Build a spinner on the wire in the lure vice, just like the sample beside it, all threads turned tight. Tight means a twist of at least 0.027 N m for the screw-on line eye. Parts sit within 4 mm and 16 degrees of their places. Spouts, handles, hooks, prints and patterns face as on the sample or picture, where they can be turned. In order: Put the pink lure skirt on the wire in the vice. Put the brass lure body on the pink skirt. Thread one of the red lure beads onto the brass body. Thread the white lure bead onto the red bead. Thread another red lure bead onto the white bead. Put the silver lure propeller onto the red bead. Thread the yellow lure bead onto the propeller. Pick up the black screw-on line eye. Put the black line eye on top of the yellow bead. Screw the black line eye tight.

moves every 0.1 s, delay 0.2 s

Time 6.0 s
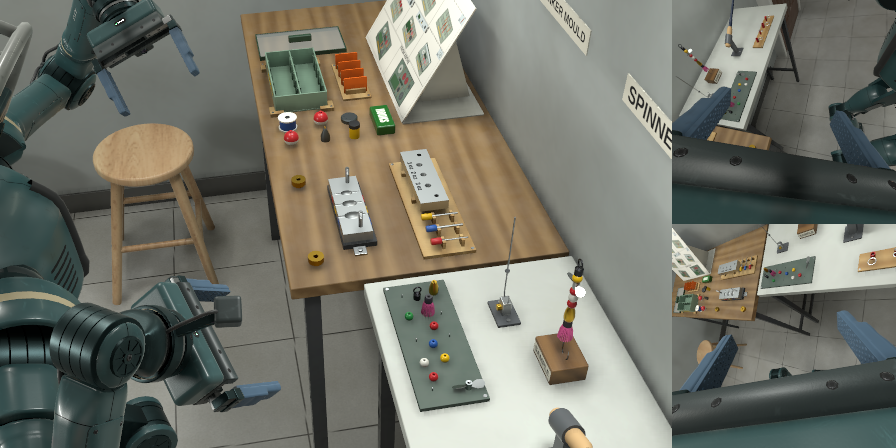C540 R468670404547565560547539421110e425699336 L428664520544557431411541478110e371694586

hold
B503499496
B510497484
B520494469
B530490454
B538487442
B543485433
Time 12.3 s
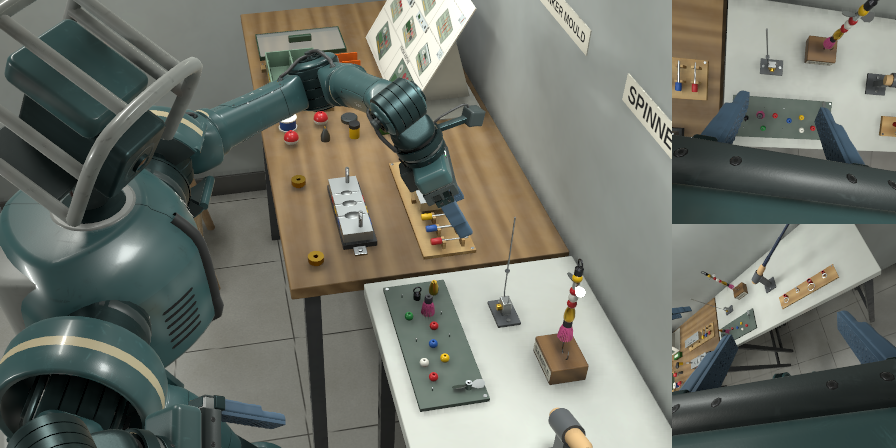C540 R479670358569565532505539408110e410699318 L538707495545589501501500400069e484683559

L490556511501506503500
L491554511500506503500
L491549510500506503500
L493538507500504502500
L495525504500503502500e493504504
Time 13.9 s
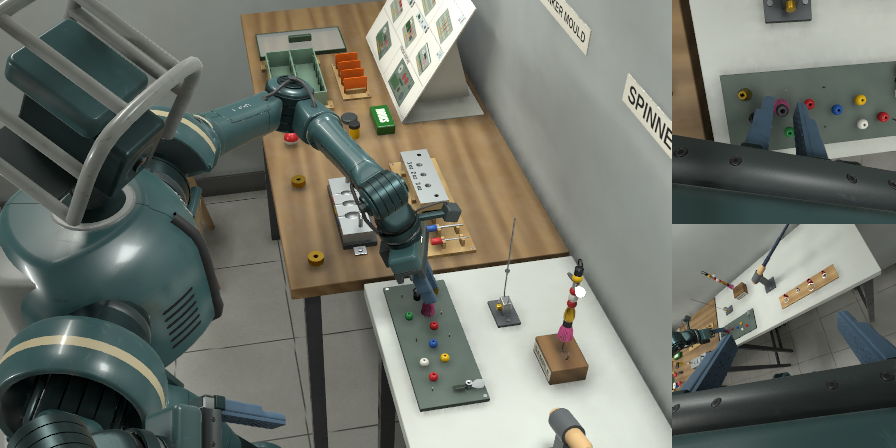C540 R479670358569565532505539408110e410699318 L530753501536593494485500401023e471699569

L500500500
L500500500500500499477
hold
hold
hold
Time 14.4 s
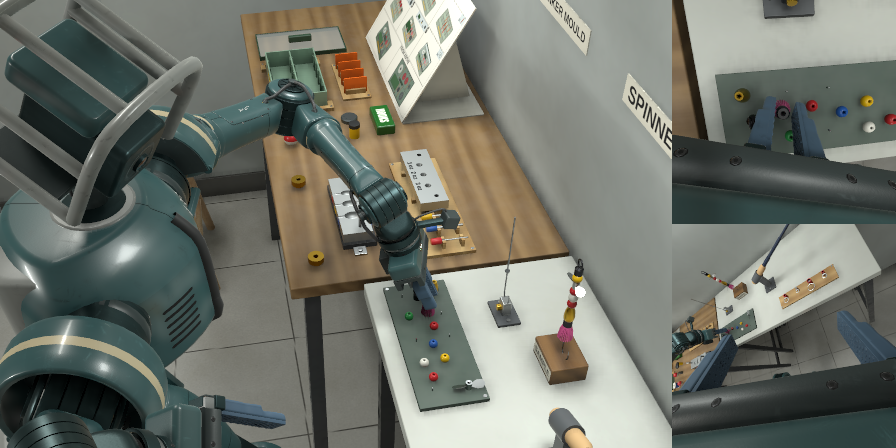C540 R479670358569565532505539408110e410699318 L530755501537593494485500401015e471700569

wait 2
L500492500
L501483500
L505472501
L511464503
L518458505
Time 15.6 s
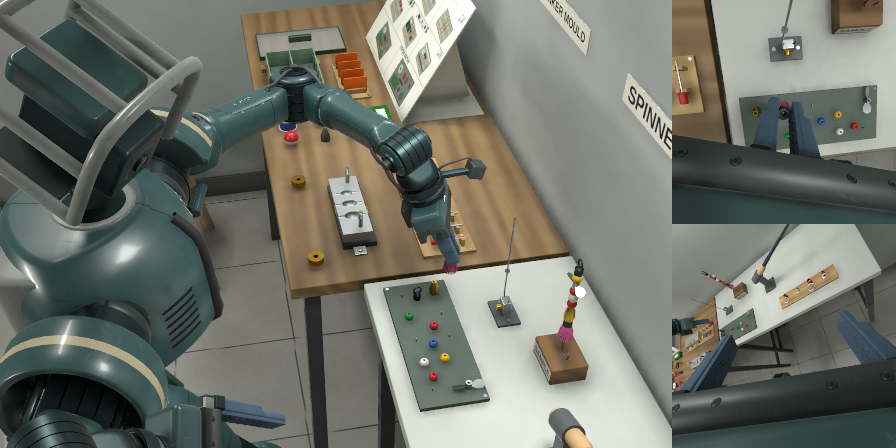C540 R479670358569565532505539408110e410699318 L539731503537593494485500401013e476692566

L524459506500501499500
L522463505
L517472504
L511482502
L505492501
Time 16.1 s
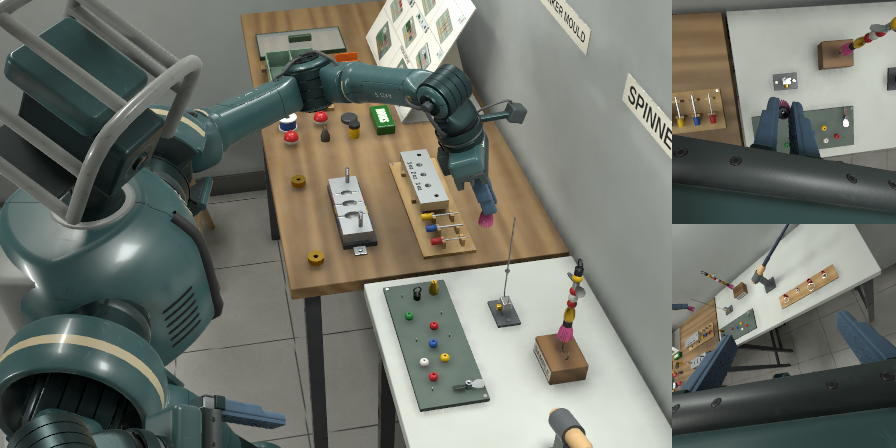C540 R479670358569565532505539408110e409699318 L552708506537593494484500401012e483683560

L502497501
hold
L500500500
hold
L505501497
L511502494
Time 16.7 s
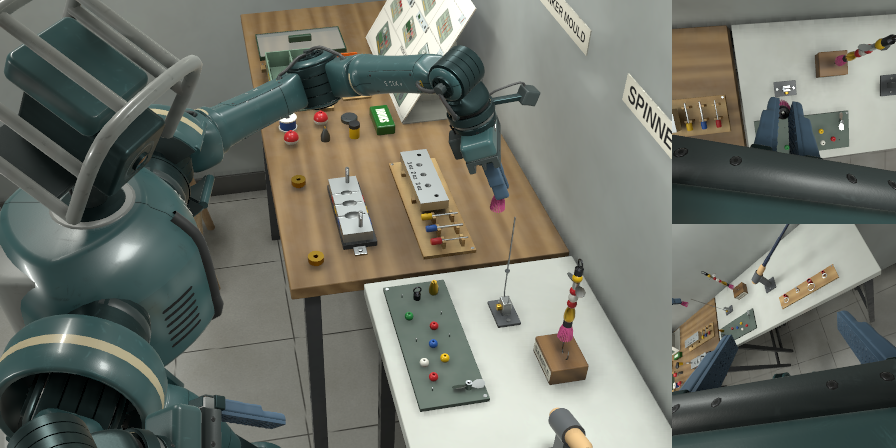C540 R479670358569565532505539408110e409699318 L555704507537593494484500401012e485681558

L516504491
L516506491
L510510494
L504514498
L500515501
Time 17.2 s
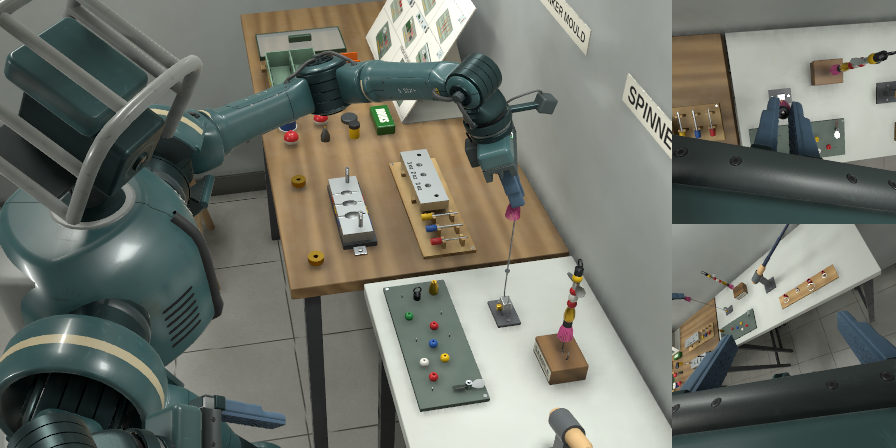C540 R479670358569565532505539408110e409699318 L562706503537593494484500401012e489681554

L499513501
L500508500
hold
hold
hold
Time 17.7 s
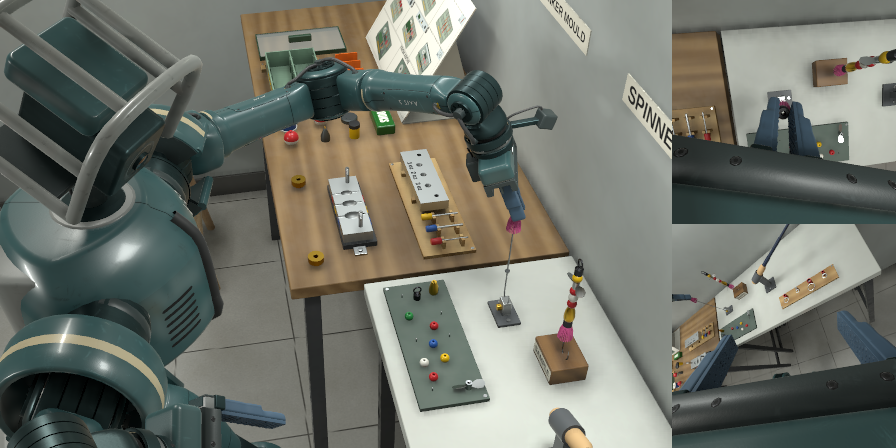C540 R479670358569565532505539408110e409699318 L562712503537593494484500401012e488684554

L500501500
L500503499
L500505500
L500505500
L500505500
L500502500
hold
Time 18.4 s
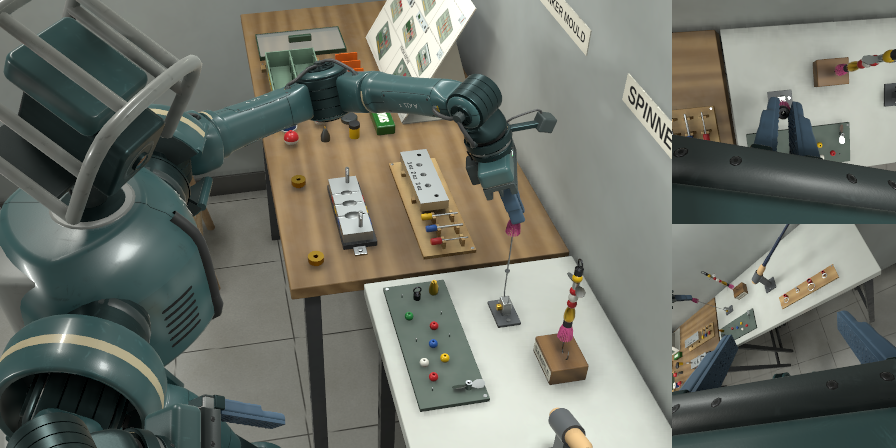C540 R479670358569565532505539408110e409699318 L562713503537593494484500401012e488684554

hold
L500508500
L500518500
L500531500
L500540500
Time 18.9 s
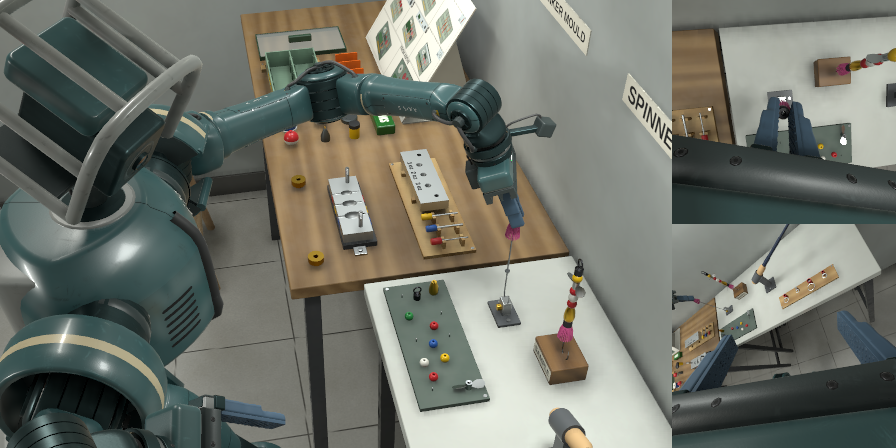C540 R479670358569565532505539408110e409699318 L562716503537593494484500401012e488685555

L500544500
L500542500
L500532500
L500522500
L500510500
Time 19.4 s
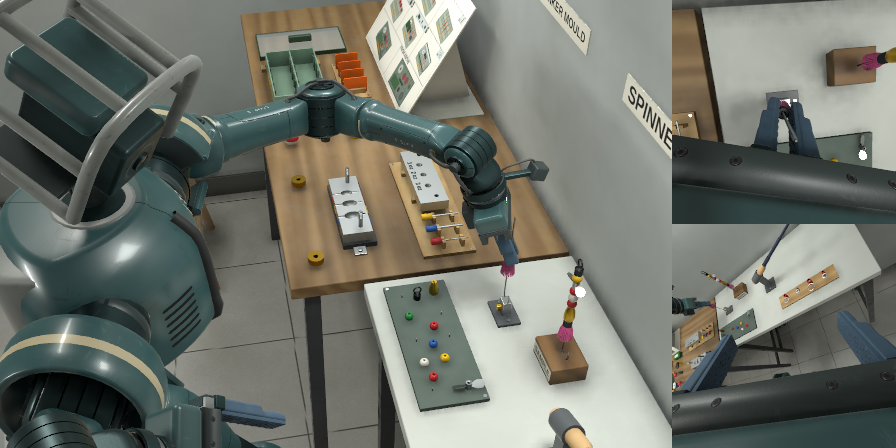C540 R479670358569565532505539408110e409699318 L562736503537593494484500401012e486694556

hold
L501501500
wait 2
L500503500
L500505500
L500507500
L500500500
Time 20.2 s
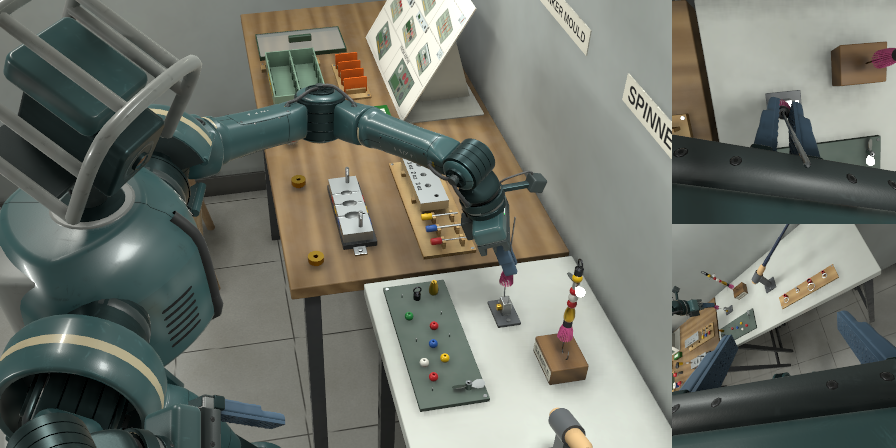C540 R479670358569565532505539408110e409699318 L562740503537593494484500401012e485696556

hold
hold
hold
hold
hold
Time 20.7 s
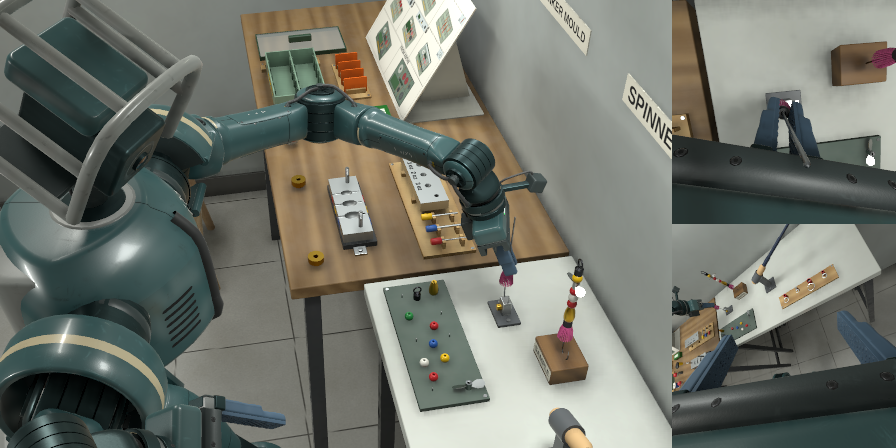C540 R479670358569565532505539408110e409699318 L562740503537593494484500401012e485696556

L500500500500500500512
hold
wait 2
L498500501
L491500502
L482499503
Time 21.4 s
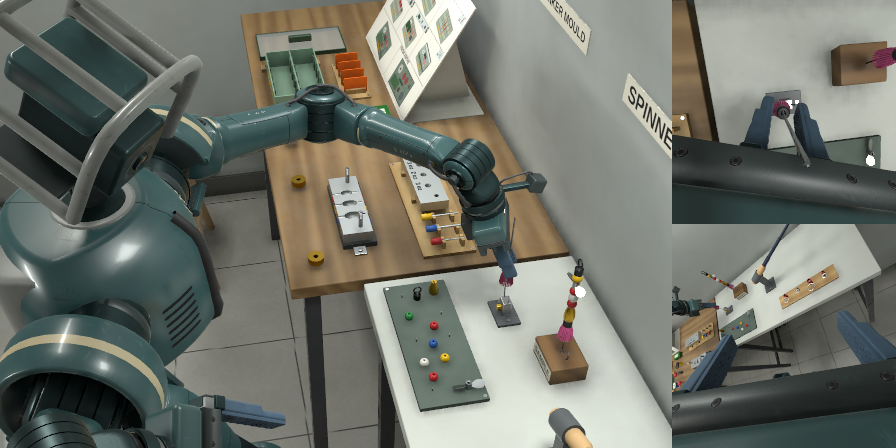C540 R479670358569565532505539408110e409699318 L562740503537593494484500401024e485696556

L472499505
L465503508
L461511513500498500500
L463517515500496500500
L466520515500496500500
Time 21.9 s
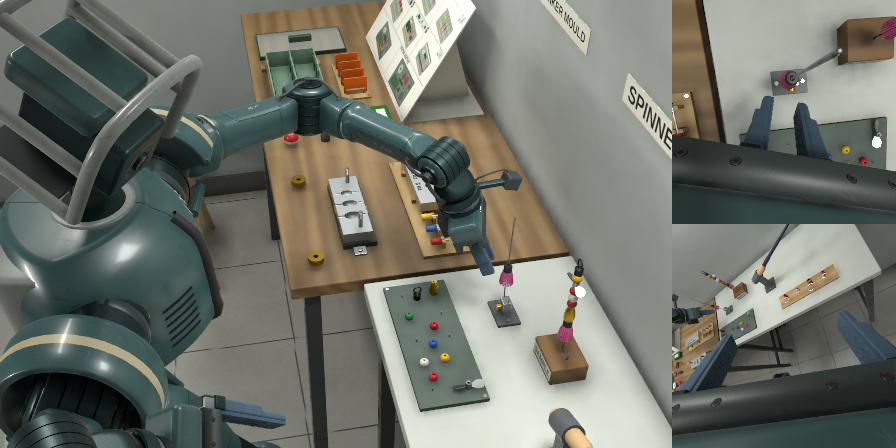C540 R479670358569565532505539408110e409699318 L551740506537593494484500401024e479696563

L473518513500497500500
L481513510500498500500
L488508506
hold
L499501501
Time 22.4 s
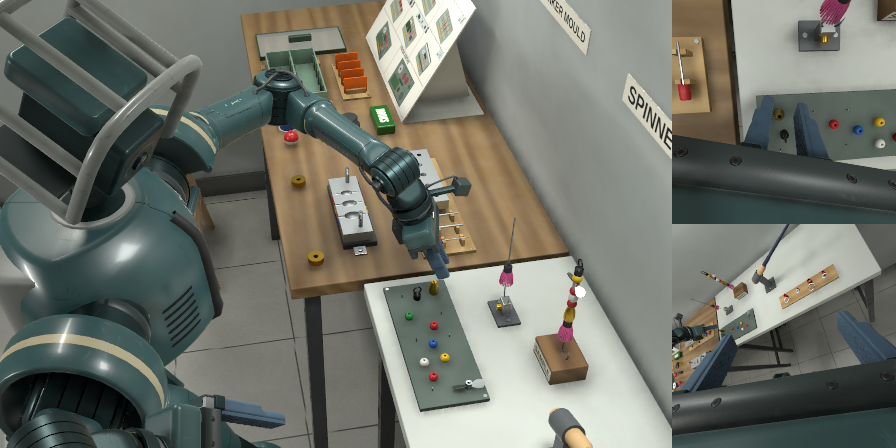C540 R479670358569565532505539408110e409699318 L535749513538592496490500401024e466697573

hold
hold
L500508498500499500500
L500515497
L500519498
L500519500
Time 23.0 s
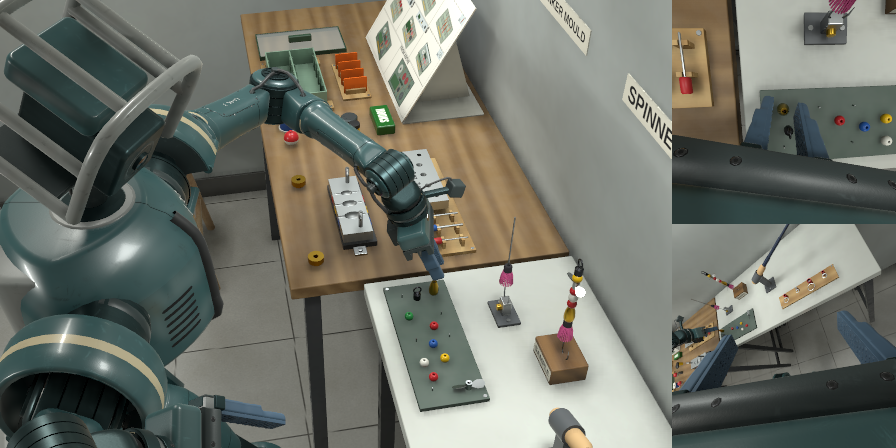C540 R479670358569565532505539408110e409699318 L534751513538592496490500400024e465697573

L500518500
L500514500
L500509499
hold
hold
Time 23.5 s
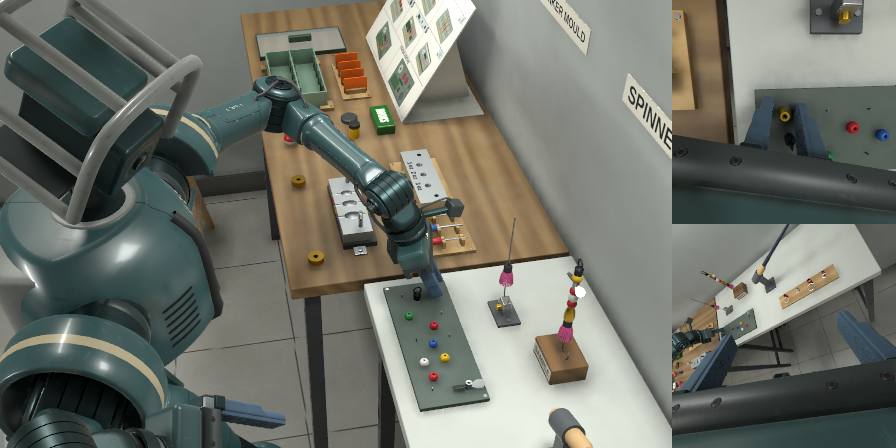C540 R479670358569565532505539408110e409699318 L534760513538592496491500400024e465701572

L500500501500500500476
hold
hold
hold
hold
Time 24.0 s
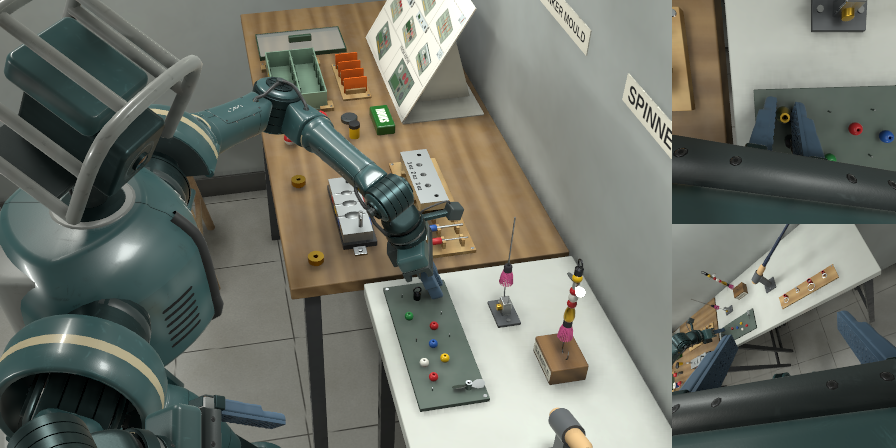C540 R479670358569565532505539408110e409699318 L534761513538592496491500400016e465701572

hold
L500491500
L500480499
L505467497500501500500e505486501
L510458495
L516451492500502500500
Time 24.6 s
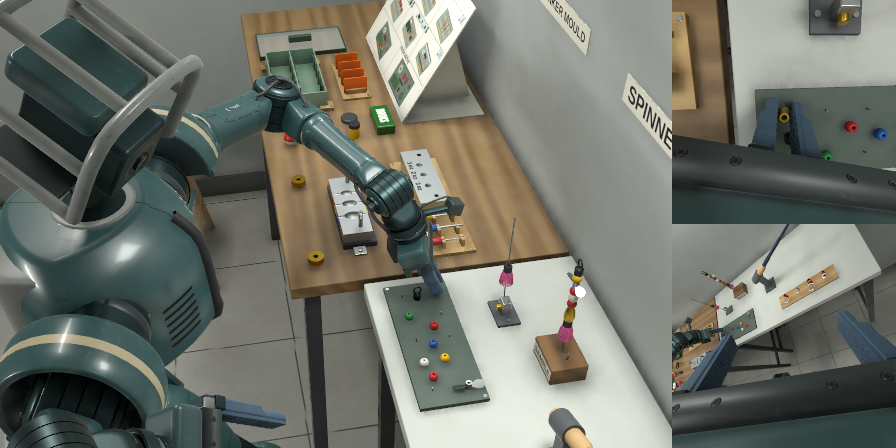C540 R479670358569565532505539408110e409699318 L534757513538592497491500400015e465700572

L519449491500502500500
L521449491500502500500
L521449490500502500500
L521449490500502500500
L522451491500502500500
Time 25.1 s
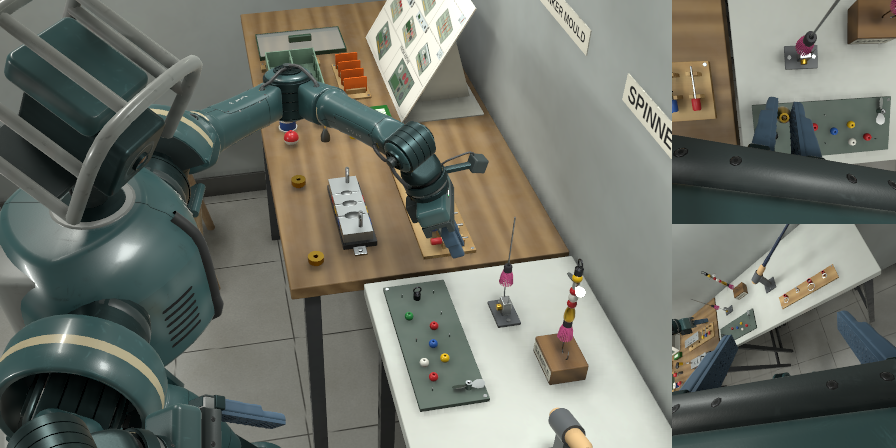C540 R479670358569565532505539408110e409699318 L542732509538592495487500401015e473692568

L529462492
L536475492500501500500
L532489494
L523498497
L512502500
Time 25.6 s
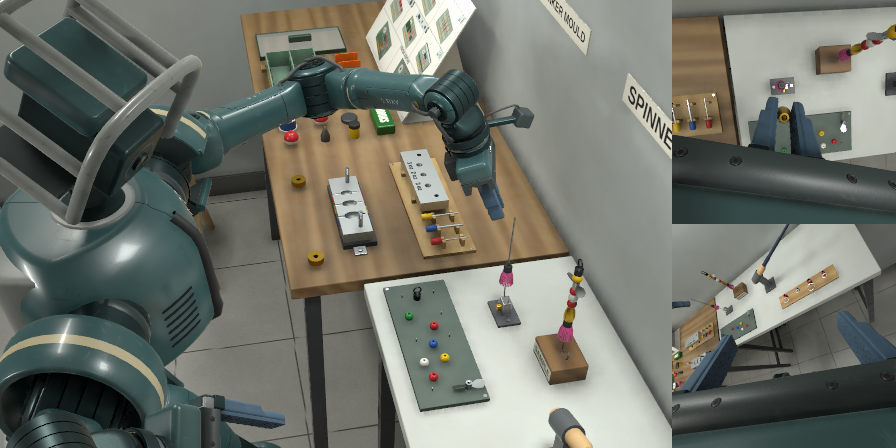C540 R479670358569565532505539408110e409699318 L556710504537593494484500401015e486685557

hold
hold
hold
L500504500
L500509500
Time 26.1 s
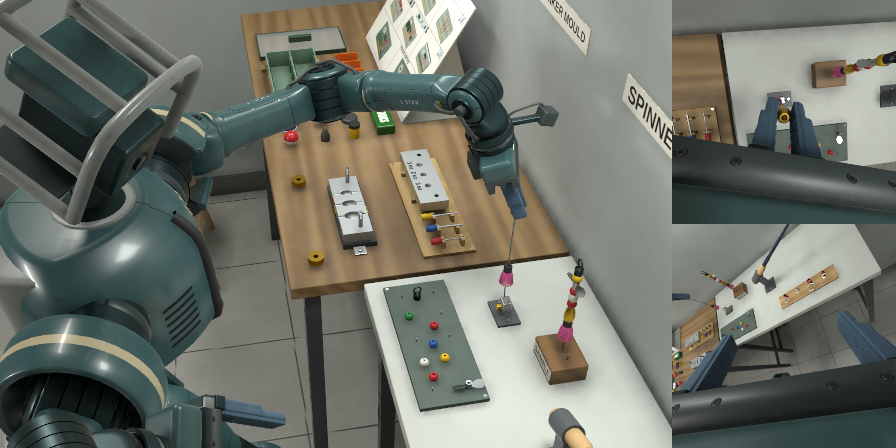C540 R479670358569565532505539408110e409699318 L562710503538592494484500401015e489684554

L500514500
L500520500
L500531500
L500539500
L500541500
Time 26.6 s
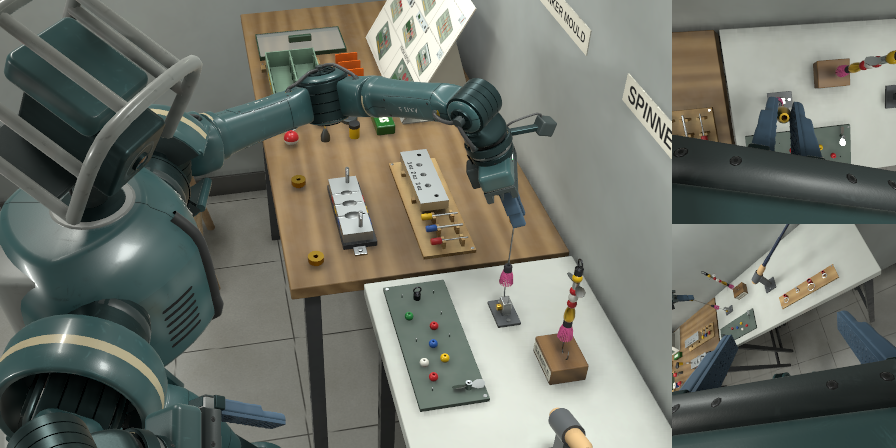C540 R479670358569565532505539408110e409699318 L562716503538592494484500401015e488687554

L500537500
L500527500
L500517500
L500508500
hold
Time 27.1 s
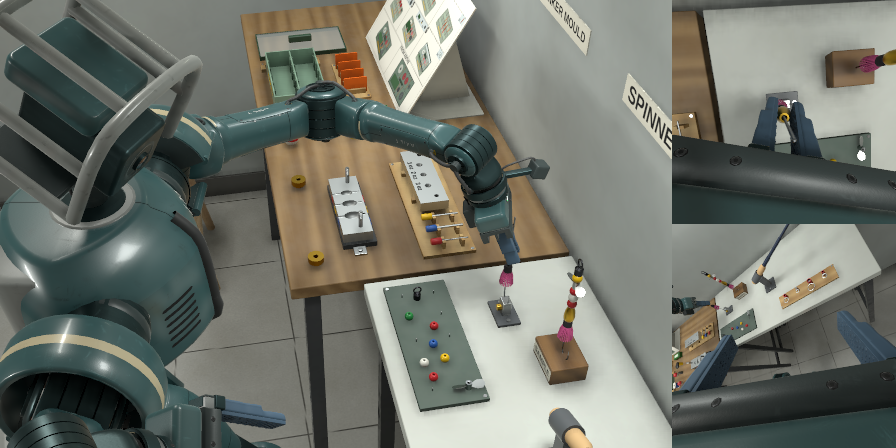C540 R479670358569565532505539408110e409699318 L562735503538592494484500401015e486695556

hold
hold
L500499500500500500510
L500499500500500500507
hold
hold
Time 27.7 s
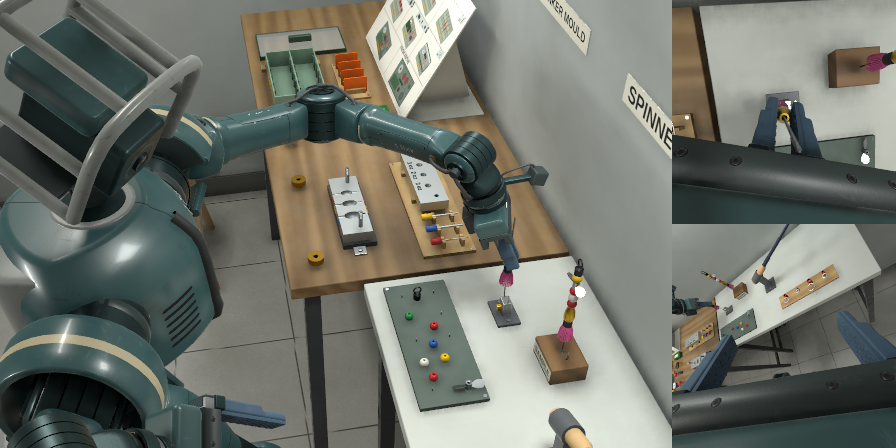C540 R479670358569565532505539408110e409699318 L562737503538592494484500401015e486696556

L496500501
L488499502
L477500502e487497515
L465502501
L459509494500501500500
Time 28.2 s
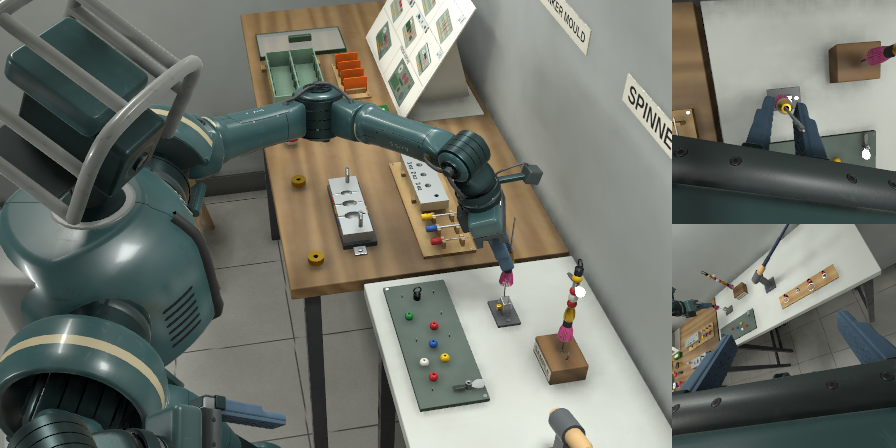C540 R479670358569565532505539408110e409699318 L559736504538592494484500401022e484696557

L460519484500502500500
L463525478500502501500
L467526477500502501500
L473521480
L481515486500501501500
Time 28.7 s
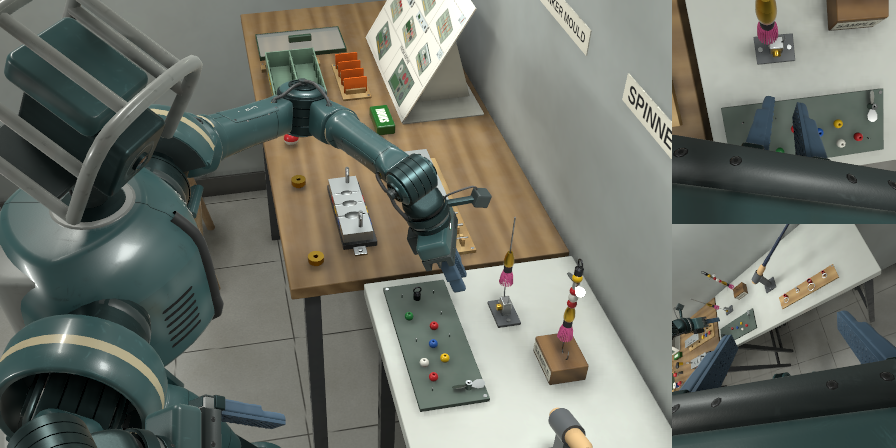C540 R479670358569565532505539408110e409699318 L539744498538592493482500402022e477698564

L489509492
hold
L499501499
hold
hold
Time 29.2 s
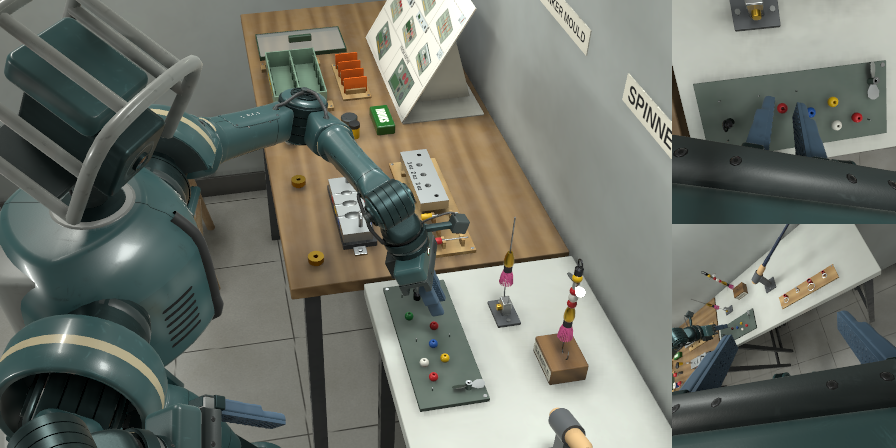C540 R479670358569565532505539408110e409699318 L532750492537593493481500402022e477701563

L500507499
L500514498
L500520499
L501520499
L500518500
L500514500
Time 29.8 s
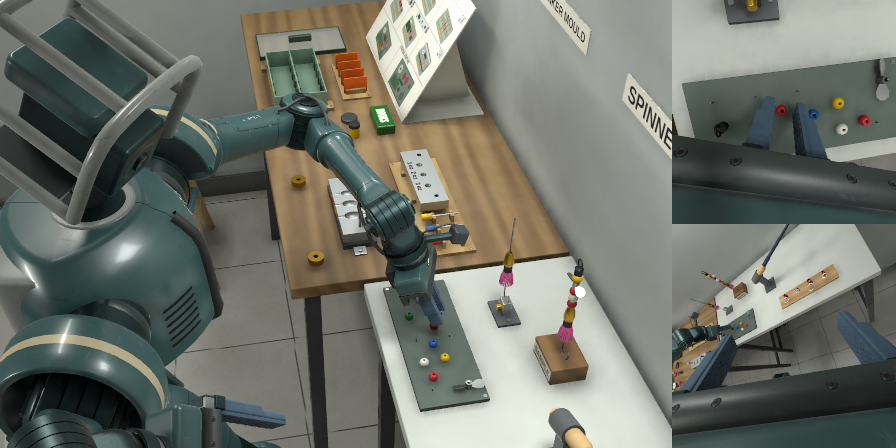C540 R479670358569565532505539408110e409699318 L532756492537593493481500402022e477704562

L500508500
hold
L500500500
L500500500500500500478
hold
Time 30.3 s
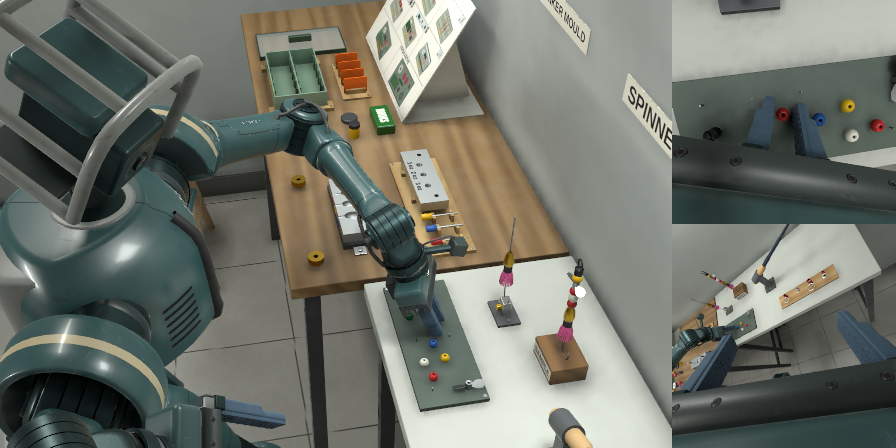C540 R479670358569565532505539408110e409699318 L532761492537593493481500402022e476706562

hold
hold
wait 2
L500491500
L501480500e503489502
L506467503
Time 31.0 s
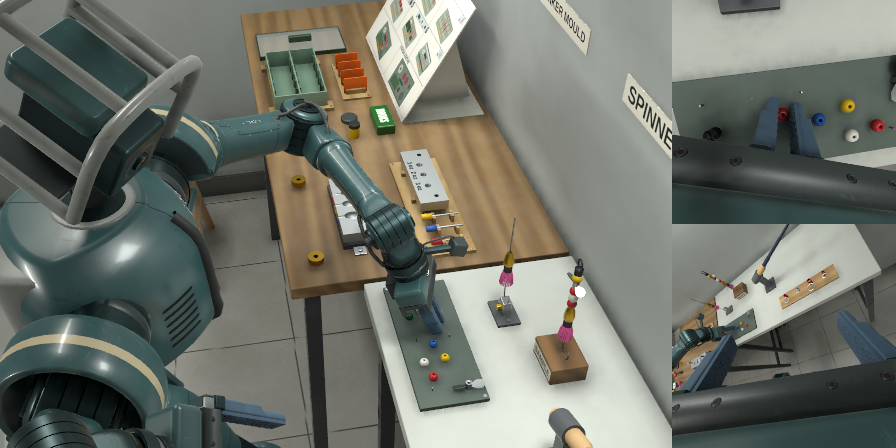C540 R479670358569565532505539408110e409699318 L532761492537593493481500402014e476706562

L511458506
L517452508500499500500
L521450509
L523448510500499500500
L523449510500499500500
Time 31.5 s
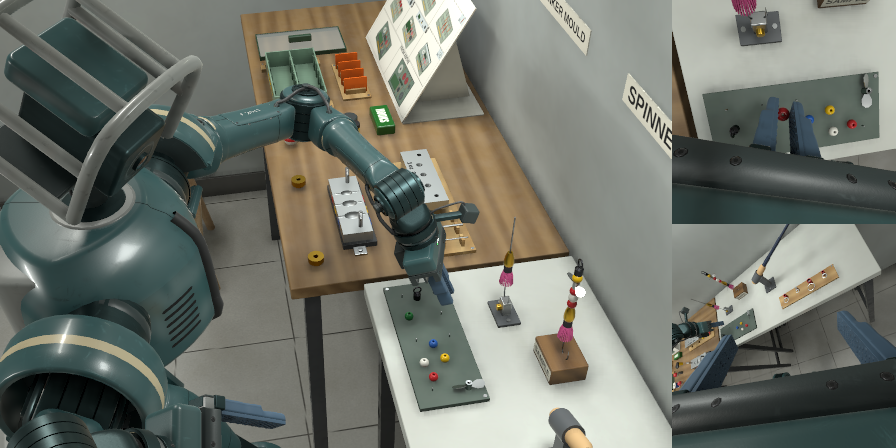C540 R479670358569565532505539408110e410699318 L536743494537593493481500402014e479698563

L523449510500499500500
L524451510500499500500
L530462512500499500500
L536475512
L532489510
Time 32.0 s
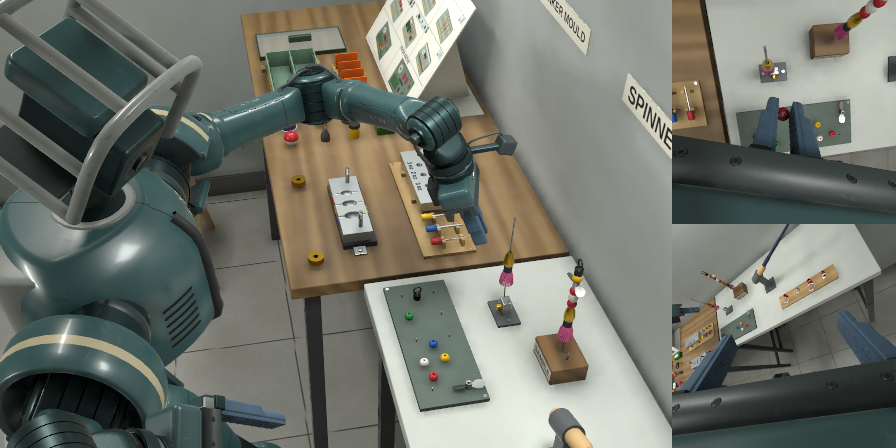C540 R479670358569565532505539408110e410699318 L549716499537593493483500401014e484688559

L523498507
L512502504
hold
hold
L500500500500499500500
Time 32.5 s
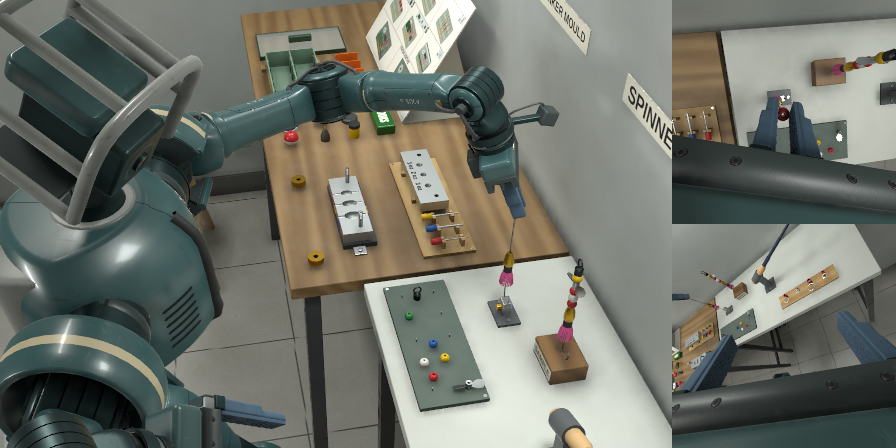C540 R479670358569565532505539408110e410699318 L562710503537593494483500401014e489685553

L500500500
hold
L500501500
L500505500
L500510500
L500516500
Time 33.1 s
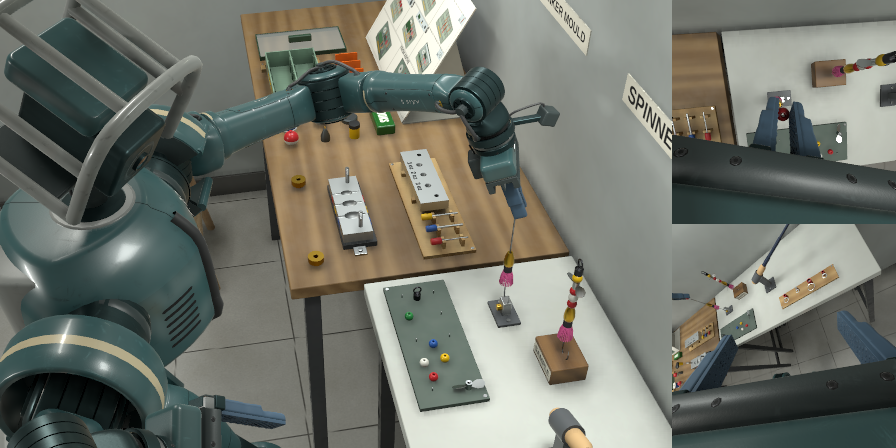C540 R479670358569565532505539408110e410699318 L563710503537593494484500401014e489685553

L500523500
L500532500e495510505
L500537500
L500530500
L500520500
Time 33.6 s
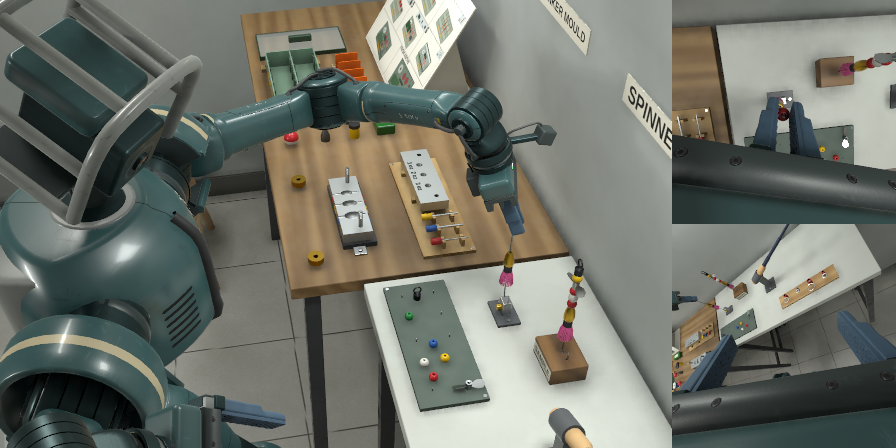C540 R479670358569565532505539408110e409699318 L563720503537593494484500401014e488689555

L500509500
hold
hold
L500499500500500500510
L500499500500500500509
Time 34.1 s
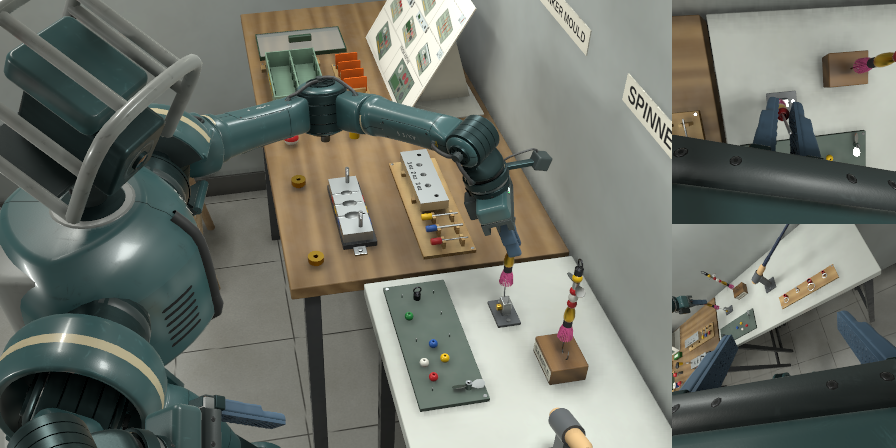C540 R479670358569565532505539408110e409699318 L562730503537593494484500401014e487692555

L500500500
hold
L499500500
L492499501
L483499502
L472500501
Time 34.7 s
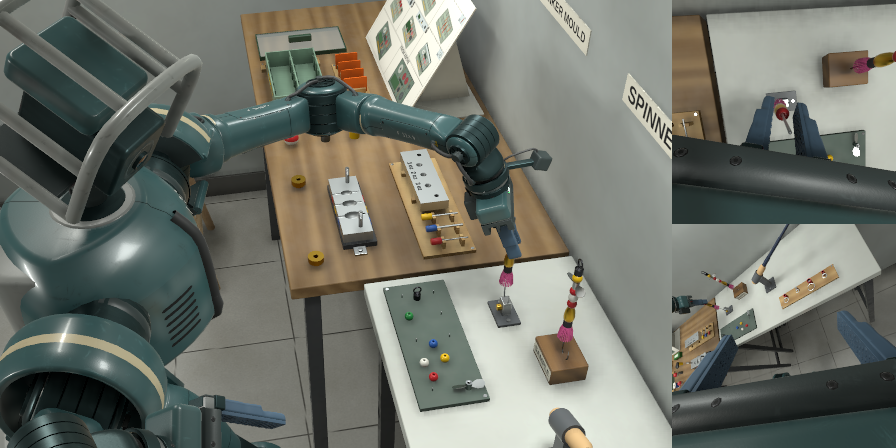C540 R479670358569565532505539408110e409699318 L562730503537593494484500401023e487692555

L465503497500499500500
L467509487500494500500
L472515478500488500500
L474521469500485501500
L473524465500485501500
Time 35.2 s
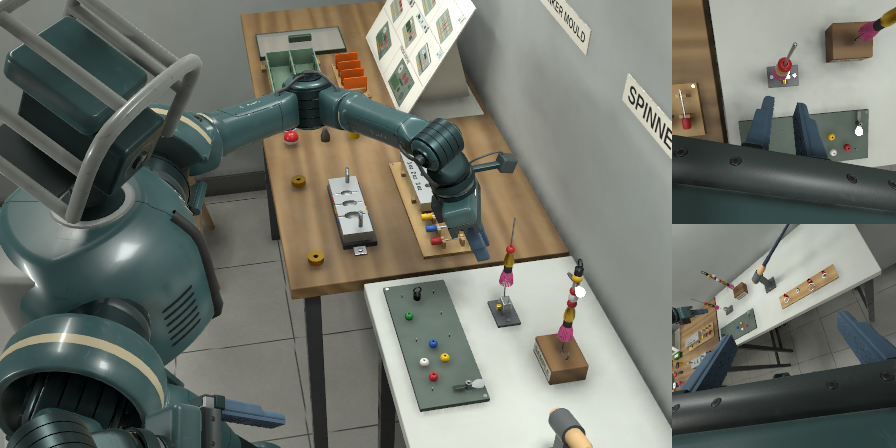C540 R479669358569565532505539408110e409699318 L548731502538592495488500401023e481693562

L472525463500485500500
L473524463500484500500
L474523466500485500500
L477520469500487500500
L482515477500490500500
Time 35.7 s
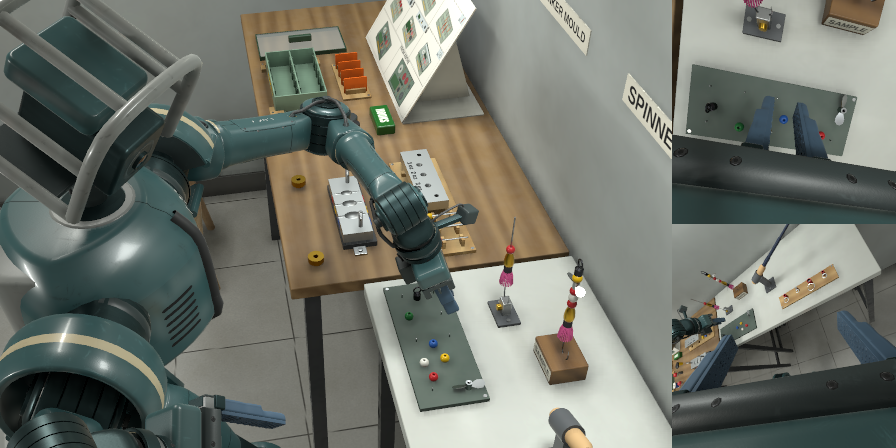C540 R479670358569565532505539408110e409699318 L534743484537593506515500401023e488701551

L488510485499493501500
L494506493
L499502498500499500500
hold
hold
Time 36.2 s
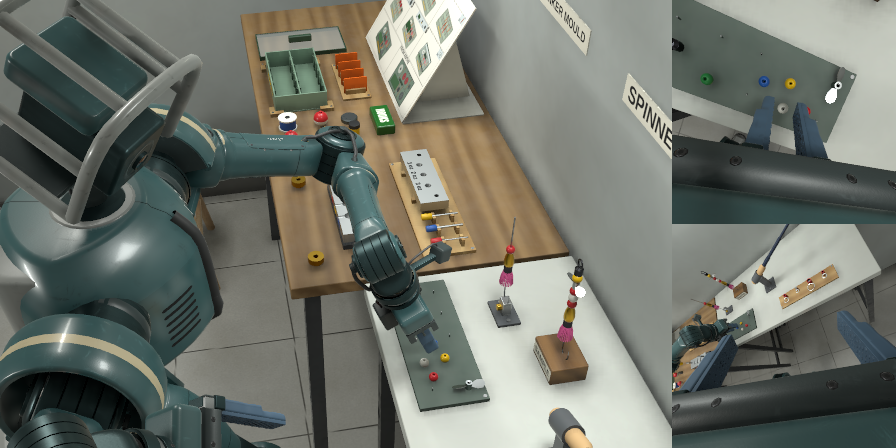C540 R479670358569565532505539408110e409699318 L525750474535593511531500405023e492707541

L501506499
L501514499
L501520499e498506500
L501521499e498505500
L501518499
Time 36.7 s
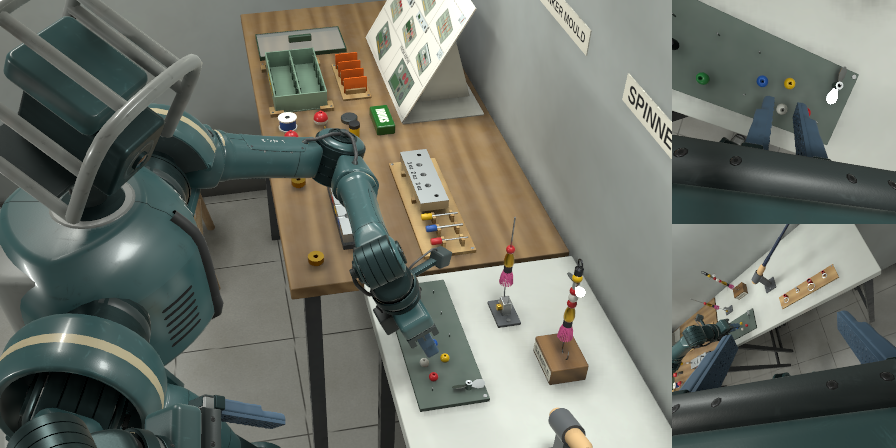C540 R479670358569565532505539408110e409699318 L526753473536593512531500405023e492708540

L500514499
L499508500
hold
hold
L500499500500500500478
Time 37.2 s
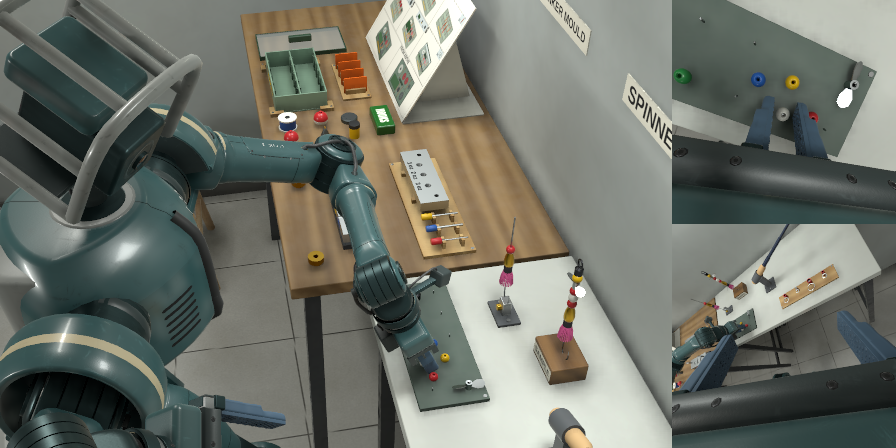C540 R479670358569565532505539408110e409699318 L526761473536593512531500405023e491711540

hold
hold
hold
hold
hold
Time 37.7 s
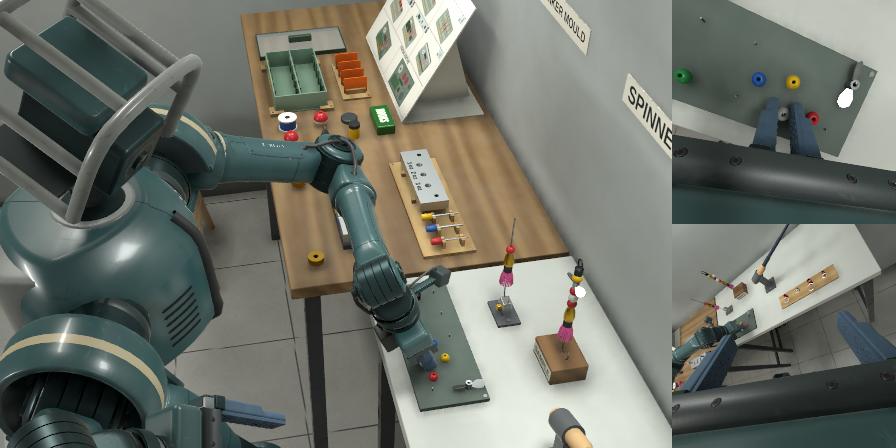C540 R479670358569565532505539408110e409699318 L526761473536593512531500405013e491711540

L500493500
L501484500
L504474503500502500500
L508469508500504500500
L514465514500507500500
L519463519500510500500
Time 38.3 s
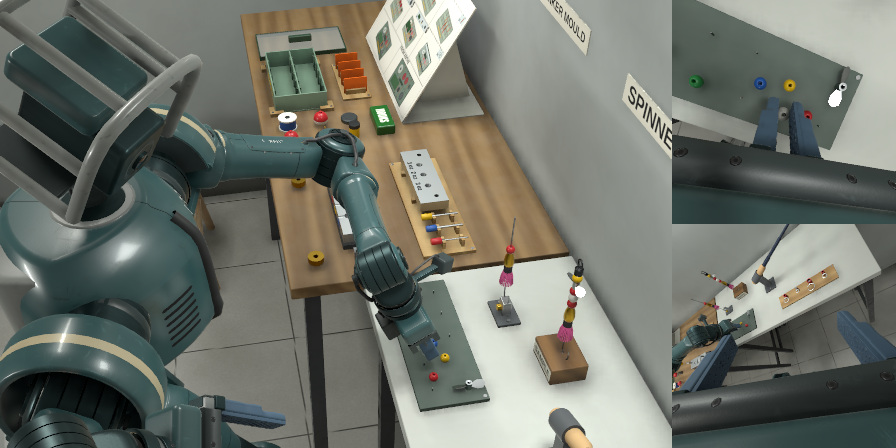C540 R479670358569565532505539408110e409699318 L527753474536593511529500404013e492708541

L522462522500511500500
L523461523500512500500
L524461523500512500500
L524461523500512500500
L523461523501512500500
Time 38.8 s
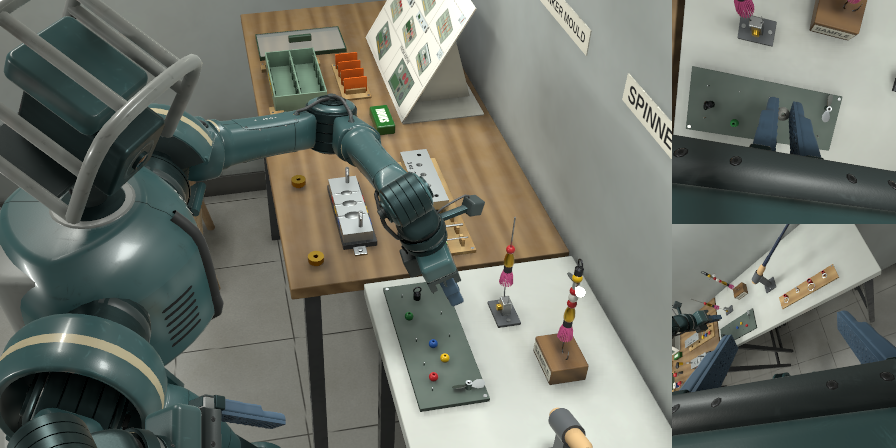C540 R479670358569565532505539408110e409699318 L538733484537593504511500401013e490697550

L523461523501512500500
L522465522500512500500
L522471520500512500500
L526480519
L530489519
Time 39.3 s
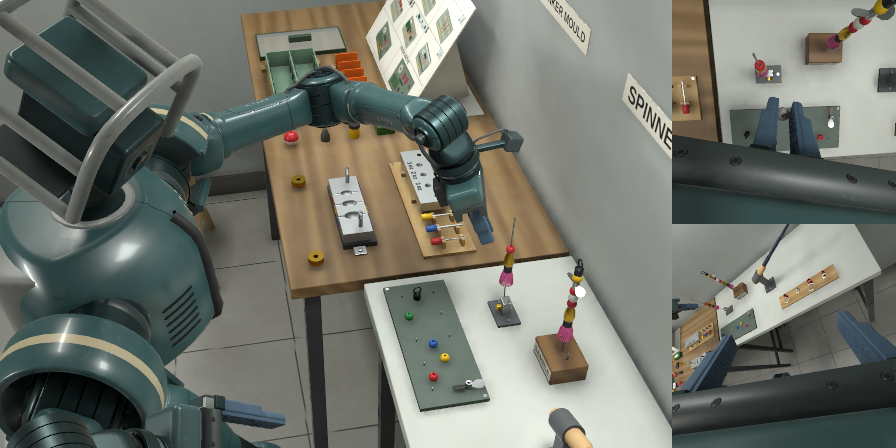C540 R479670358569565532505539408110e409699318 L550714496537593496489500401013e487688555

L526497515500501499500
L518502509
L509502504
hold
hold
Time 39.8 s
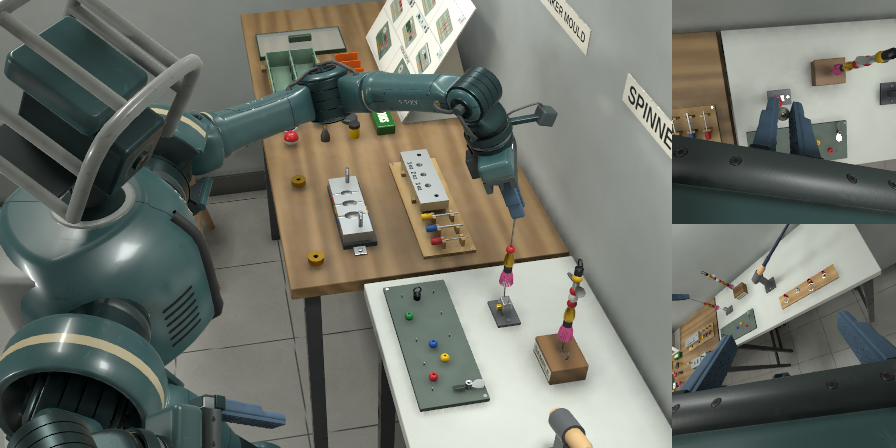C540 R479670358569565532505539408110e409699318 L562710503537593494484500401013e489685553

hold
L500504501
L500509501
L500515500
L500519500
L500526500
